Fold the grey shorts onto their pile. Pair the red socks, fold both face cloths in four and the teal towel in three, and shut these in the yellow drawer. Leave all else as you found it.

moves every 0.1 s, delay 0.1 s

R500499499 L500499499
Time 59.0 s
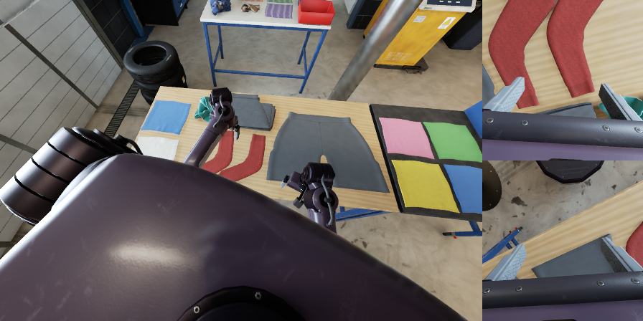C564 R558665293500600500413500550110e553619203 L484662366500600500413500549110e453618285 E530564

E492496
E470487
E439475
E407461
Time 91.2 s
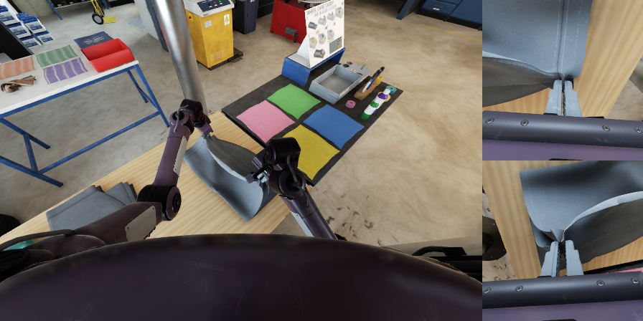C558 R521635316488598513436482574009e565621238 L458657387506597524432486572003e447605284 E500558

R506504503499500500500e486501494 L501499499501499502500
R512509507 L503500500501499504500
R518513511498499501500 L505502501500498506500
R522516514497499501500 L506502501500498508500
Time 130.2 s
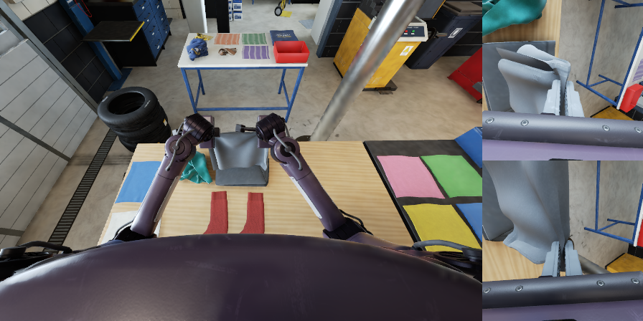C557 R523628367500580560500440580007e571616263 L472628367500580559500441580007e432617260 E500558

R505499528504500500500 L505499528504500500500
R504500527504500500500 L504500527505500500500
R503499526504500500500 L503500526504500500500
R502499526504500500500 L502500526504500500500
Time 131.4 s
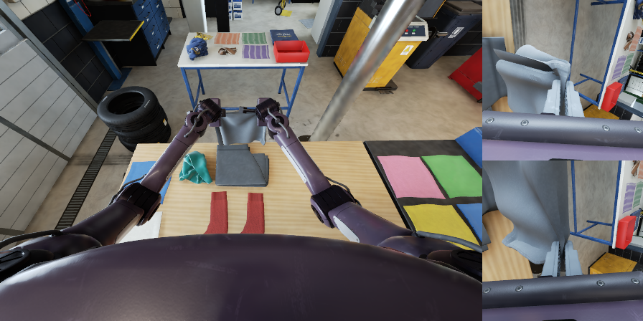C558 R525637404500571571500429571007e563606281 L474637404500570571499429570007e434604283 E500558

R500523504503500500500 L500524504503500500500
R500528501502500500500 L500528500502500500500
R500529500503500500500 L500528499503500500500
R501523497 L500523496
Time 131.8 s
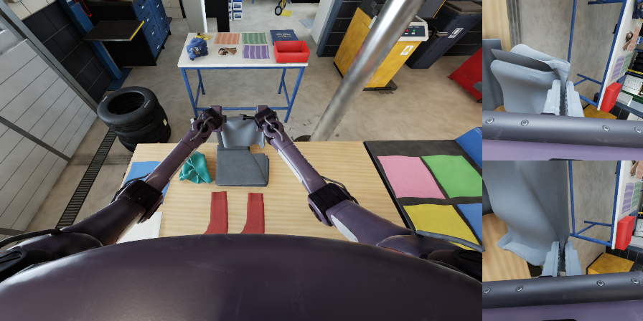C558 R525649406500568574500426568007e561606282 L474649406500567574500426567006e435604283 E500558

R501514491502500500500 L500515492502500500500
R501507480502500500500e509508488 L500508481502500500500
R501505470503500500500e515512481 L500504470503500500500e489513479
R500504466e515512478 L500503465
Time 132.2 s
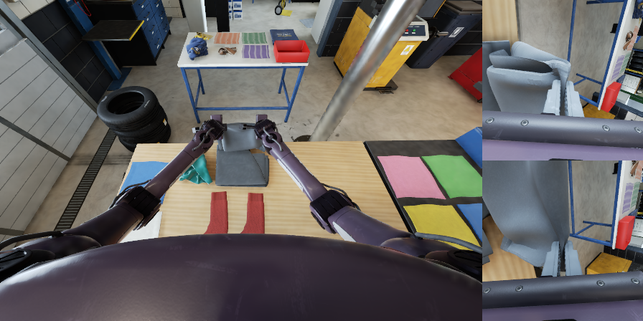C558 R525654398500565576500424565007e565610275 L474655398500565576499424565006e431608276 E500558

R500505466502500500500 L500505466502500500500
R501507470502500500500 L500507470502500500500
R501510473502500500500 L500510474502500500500
R500512475502500500500 L500512475502500500500
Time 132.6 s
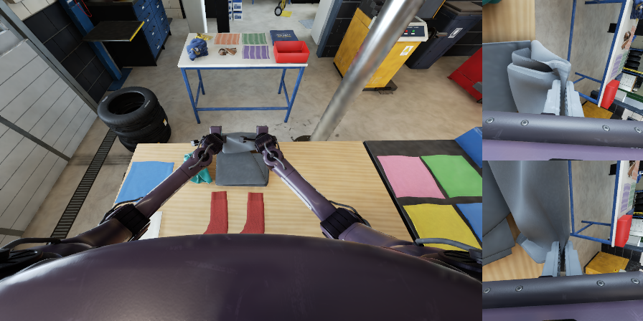C558 R525659384500563578500422563007e571615265 L475659384500563578499422563006e425612268 E500558

R500512475 L500512475502500500500
R500509479502500500500e507502490 L500510479
R500507485 L500507485
R501504492 L500503492501499500500
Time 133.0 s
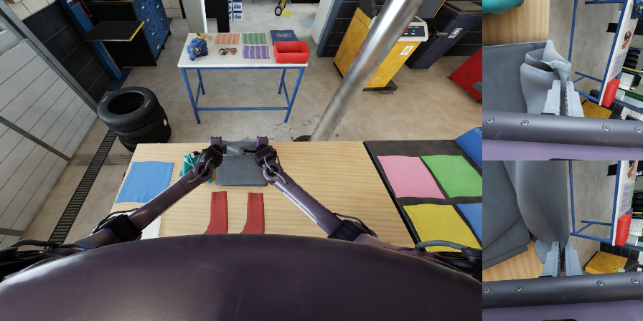C557 R525663377500562579500421562007e575616260 L474663377500562579499421562006e421613263 E500558

hold
hold
hold
hold
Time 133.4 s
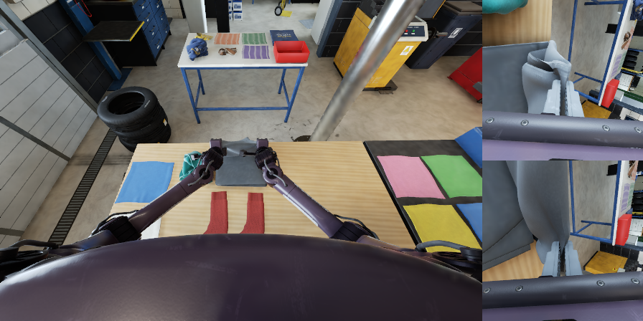C558 R525663377500562579500421562007e575616259 L474663376500562579499421562006e421613262 E500558

hold
R501502494 L501502494501500501500
R501506490501500500500 L501506489
R502509485 L501509484501500500500
R502512481502500499500 L502512481502500500500
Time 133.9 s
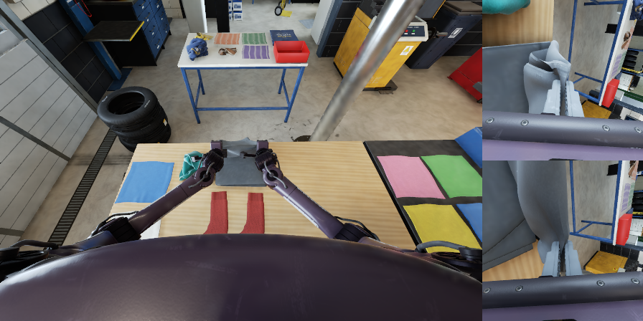C558 R526666373500561579500421561007e576617256 L475666372500561579499421561006e420613260 E500558

R502514479 L502514480
R502515480501500500500 L501515481
R502516481501500500500e504501492 L501516481502501500500
R502516482502501500500e503501493 L501516482
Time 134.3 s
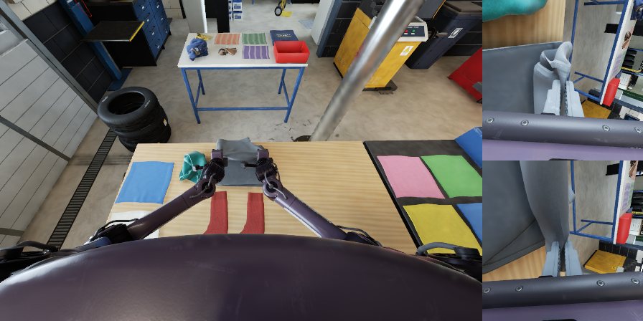C557 R526672366500560580499420560006e578618251 L476672366500560580500420560006e420614256 E500558

R501517483 L501516483
R500517484501500500500 L501517484501500500500
R500518484 L500518484
R500519484501500500500 L500519484501500501500
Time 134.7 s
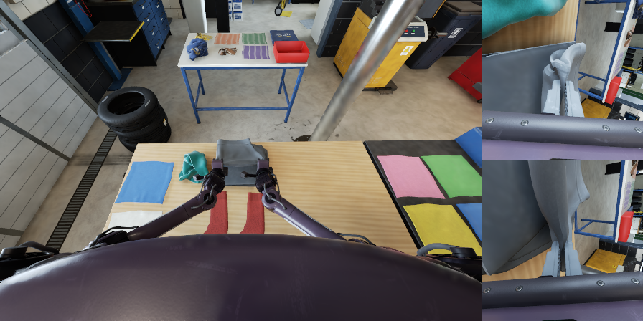C557 R527680359500558581500419558006e577618247 L476680359500558581500419558006e420616253 E500558

R500519484 L500519484
R500519484501500500500 L500519484501499500500
R500518484 L500518484
R500517484e498501497 L501517484
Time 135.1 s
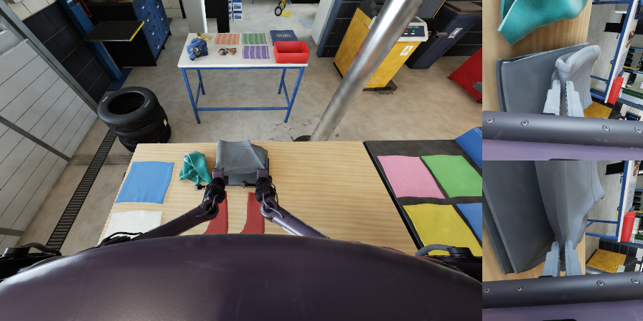C557 R527690351500557582500418557006e575619244 L476690351499557582500418557006e423617250 E500558

R500513486e499500499 L500514486
R501509490 L500510489
R500505494 L500504494
hold
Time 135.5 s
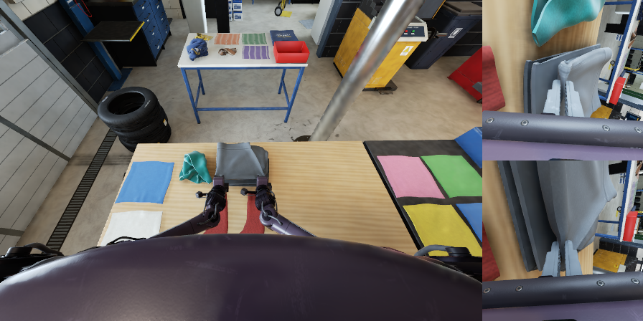C557 R527695347500557582500418557006e575619243 L476695347499557582500418557006e424618248 E500558

hold
R500502497 L500503497
R500504495500499500503 L500505495500501499503
hold
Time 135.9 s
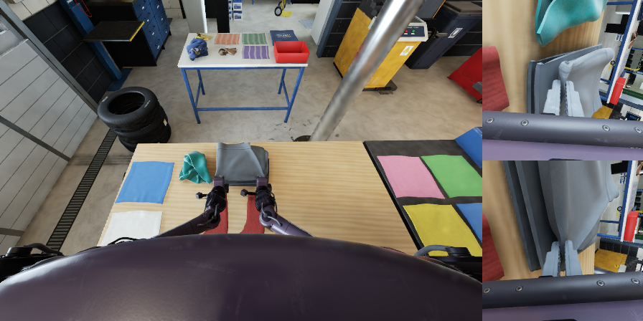C557 R526696347500557582500418557007e575619243 L476696346500557582500418557007e424618248 E500558

R500499498500500500514 L500499499500500500514
R500496501 L500496502
R500493504500500500519 L500496502499500500516
R501492504 L500493503
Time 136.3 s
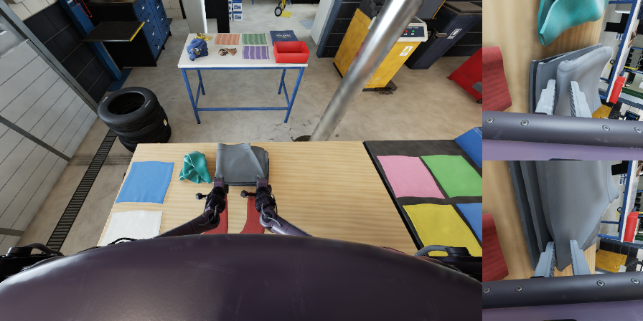C557 R526695348500557582499418557035e575619244 L476694348500557582500418557034e424618249 E500558

R500493502 L500496501
R500496500 L500496500
hold
hold
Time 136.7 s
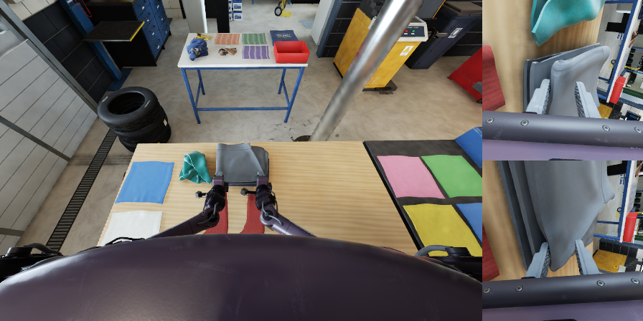C557 R527693348500557582499418557036e576619243 L476693348501558582500418558036e423617248 E500558

hold
hold
L500499500
hold
L500499500
R500499499
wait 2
R500499492 L501499492
